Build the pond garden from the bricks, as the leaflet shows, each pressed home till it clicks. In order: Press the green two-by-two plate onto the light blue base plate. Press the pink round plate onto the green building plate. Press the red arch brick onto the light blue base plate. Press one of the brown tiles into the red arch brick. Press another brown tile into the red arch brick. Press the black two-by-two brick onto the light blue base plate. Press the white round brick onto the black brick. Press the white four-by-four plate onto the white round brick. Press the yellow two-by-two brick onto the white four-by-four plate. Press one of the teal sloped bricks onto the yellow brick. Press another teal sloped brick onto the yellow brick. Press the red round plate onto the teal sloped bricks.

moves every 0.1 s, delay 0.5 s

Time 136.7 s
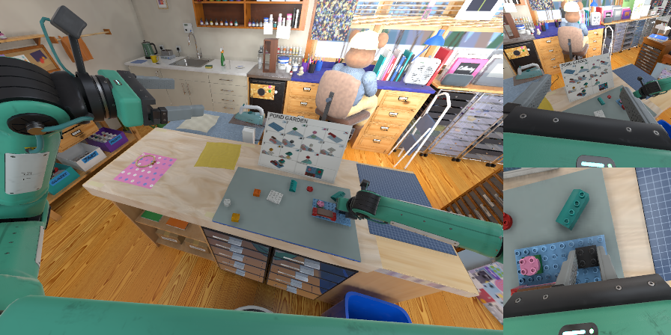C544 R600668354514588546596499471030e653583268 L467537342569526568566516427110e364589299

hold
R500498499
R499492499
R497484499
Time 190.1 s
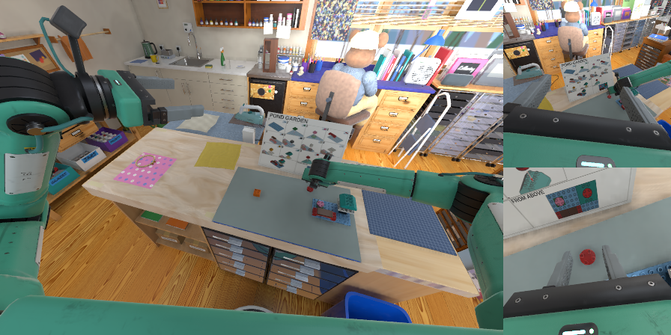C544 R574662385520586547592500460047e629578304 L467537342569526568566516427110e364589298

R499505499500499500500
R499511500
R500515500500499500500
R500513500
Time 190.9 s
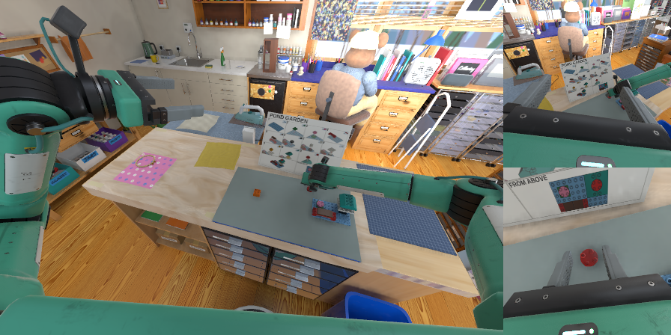C544 R573667386516586548595500468047e628580304 L467537342569526568566516427110e364589298

R500499499500500500460
R500499499500500500460
R500499499500500500460
R500499499500500500490
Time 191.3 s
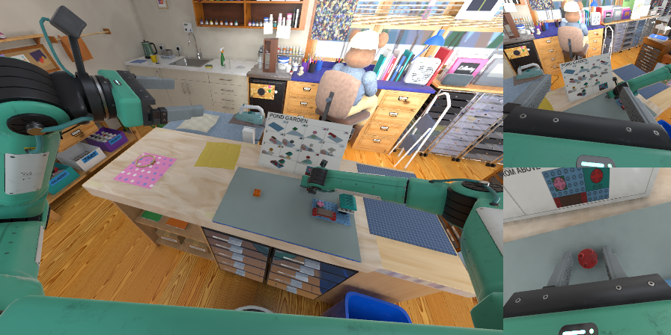C544 R573671386516586548595500468047e627583304 L467537342569526568566516427110e364589298

R500498499500500500490
R501492499500500501490
R502483498500501501500e503491500
R506472493500503500500e508485497
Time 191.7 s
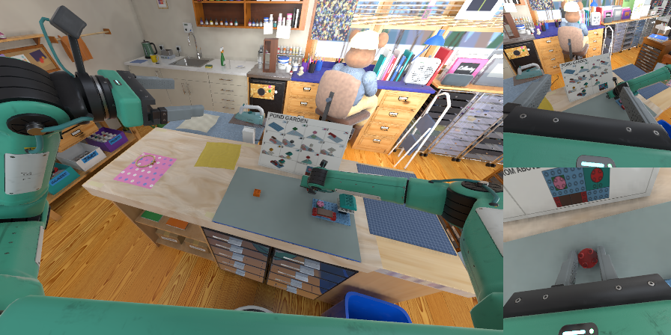C544 R573671386516586548595500468031e627583304 L467537342569526568566516427110e364589298

R511464486500505500500e514482492
R517463480500505500500e520482485
R523466475500505500500e523482480
R527471470500506500500
R529475467500506500500
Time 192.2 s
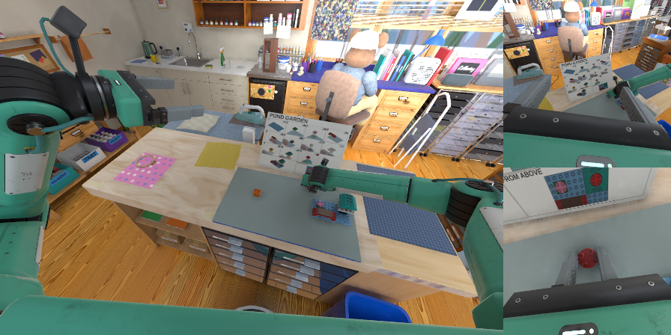C544 R573668386516586548595500468030e628581303 L467537342569526568566516427110e364589298

R531480465499506500500
R531484466499506500500
R530490467500506499500
R527496469500505499500
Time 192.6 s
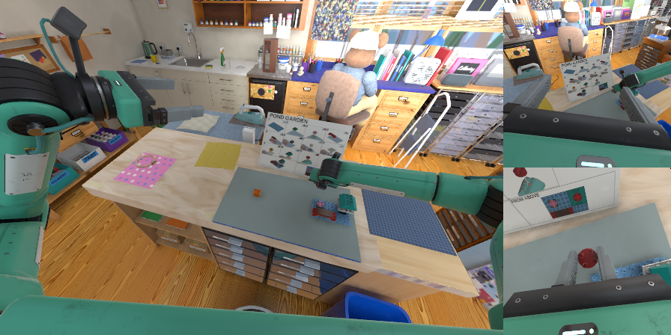C544 R580653379519586547592500461030e637573297 L467537342569526568566516427110e364589298

R519503478500504500500
R511506488
R504505495
hold
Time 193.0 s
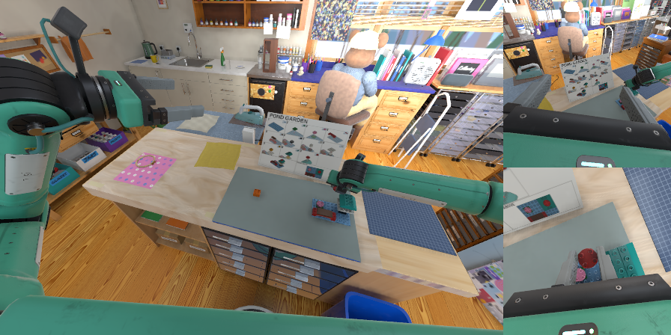C544 R593644365523586545588501453030e648568283 L466537342569526568566516427110e364589298

hold
hold
R500502498e498498504
R500505498
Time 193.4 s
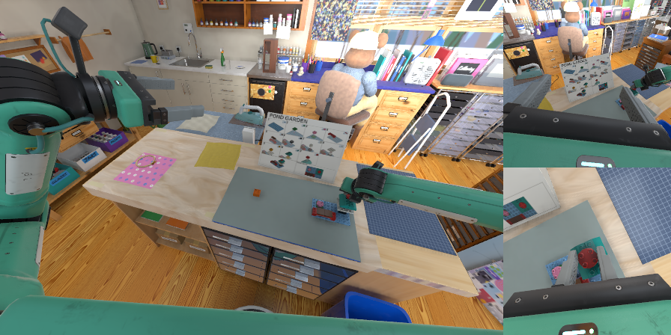C544 R601645356526586544586500448030e653568273 L466537342569526568566516427110e364589299

R499506499
R499505499
R500505499
R500505499
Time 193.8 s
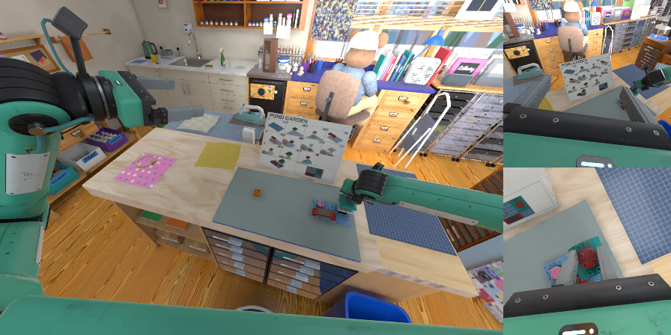C544 R602645355526586544586500448030e654568273 L467537342569526568566516427110e364589298

R500506499
R500508499
hold
hold
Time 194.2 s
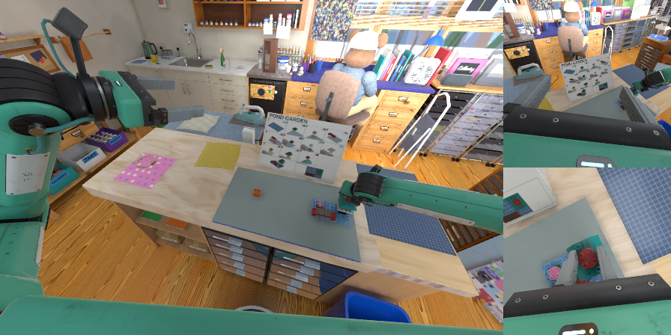C544 R601648355526586543586500448030e653568274 L467537342569526568566516427110e364589298

R500501498
R500497498
R500496499
R500496499
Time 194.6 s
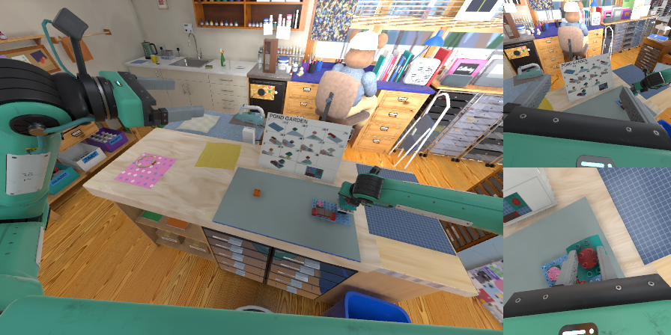C544 R602649356526586544586500448030e653569274 L467537342569526568566516427110e364590299

hold
hold
hold
hold
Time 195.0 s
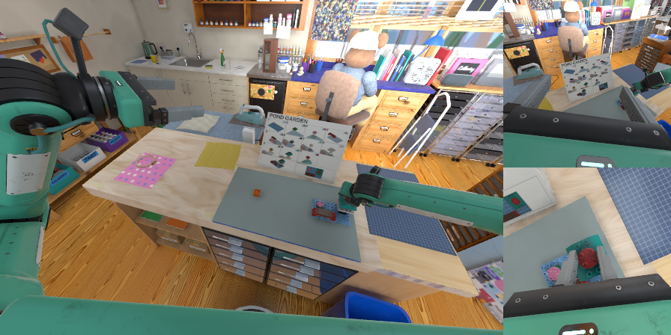C544 R601649355526586543586500448030e653569273 L467538342569526568566516427110e364589298

R500500499
R500501499500500500510
R500501499500500500506
hold
hold
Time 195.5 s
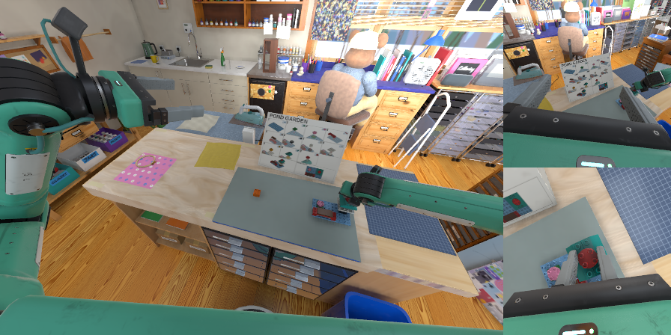C544 R602648355526586544586500448030e653569273 L467537342569526568566516427110e364589298

R499498499
R499492498
R501484498
R508474494
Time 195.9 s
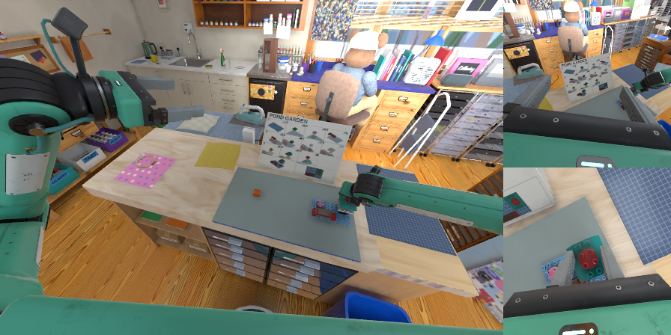C544 R602649355526586543586500448036e653569273 L467537342569526568566516427110e364589298

R515467488
R525468483
R533475478500500500540
R537482476500500500540
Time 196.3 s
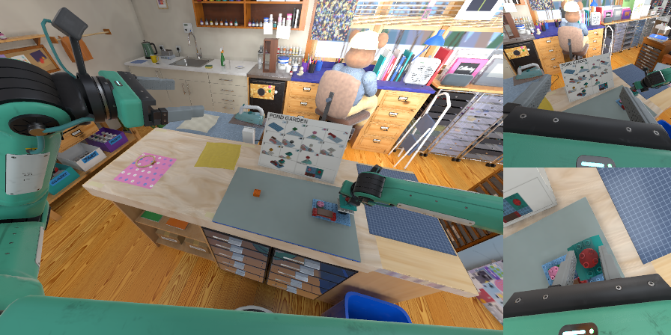C544 R601647355526586544586500448036e653569273 L467537342569526568566516427110e364589298

R539485475500500500535
R539489475
R539492475
R537495476
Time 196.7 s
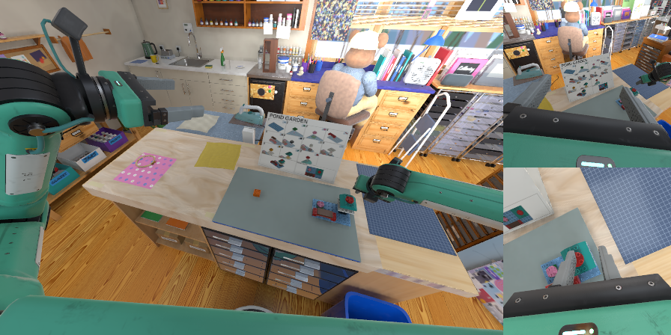C544 R610634350526586544586500448036e658564263 L467537342569526568566516427110e364589298

R533498478
R524501484
R514503490
R506502496
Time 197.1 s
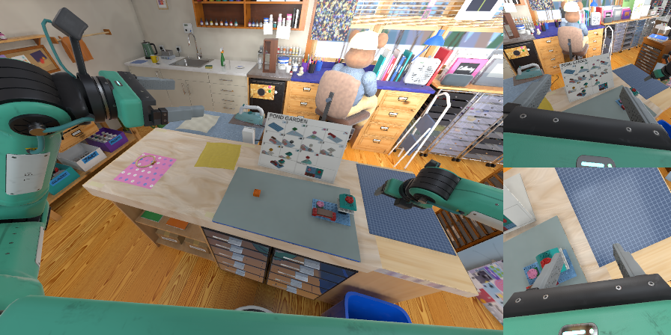C544 R626629340526586544586500448080e662561243 L466537342569526568566516427110e364589298

hold
R499499499
hold
R499499498
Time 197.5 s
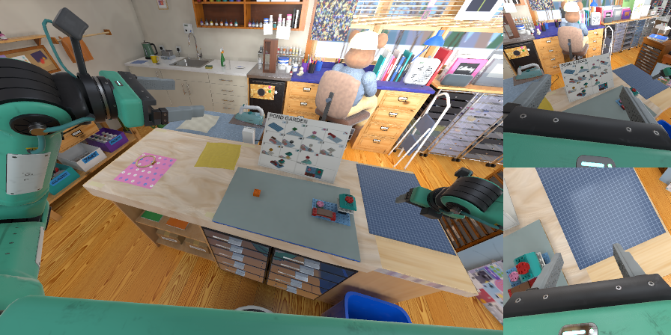C544 R639629333526586544586500448080e663559227 L466537342569526568566516427110e364590299

hold
hold
hold
hold
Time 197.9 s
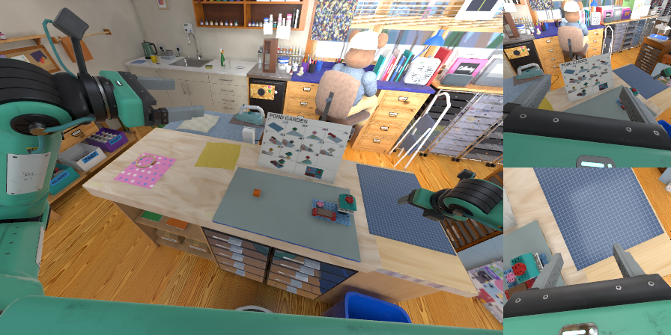C544 R640629332526586543586500448080e663559226 L467537342569526568566516427110e364590298

hold
hold
hold
hold
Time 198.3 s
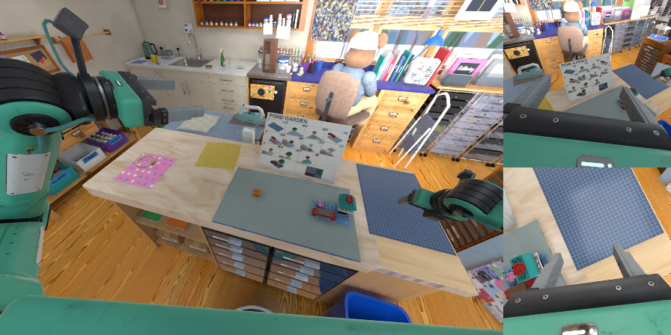C544 R640629332526586543586500448080e663559226 L467537342569526568566516427110e364590298

hold
hold
hold
hold
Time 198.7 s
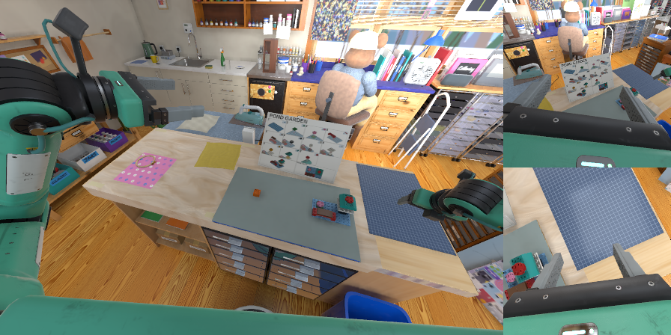C544 R640629332526586543586500448080e663559226 L467537342569526568566516427110e364590298

done
